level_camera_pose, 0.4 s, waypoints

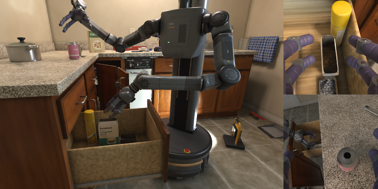R -431 -97 1105, 12 57 -81, -99 14 -5, 151, tips 22 -87 176, 22 87 176, -22 87 176, -22 -87 176. L -184 378 813, -73 68 -4, -5 0 100, 61, tips 22 41 176, 22 -40 176, -22 -40 176, -22 40 176. Camera 610, 0 33 94, 100 0 0
R392476526512557419401514495151t500500500i500500500m500500500r500500500 L454594453427568496495500600061t500500500i500500500m500500500r500500500

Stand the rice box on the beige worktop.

L450621452427568501502500600062
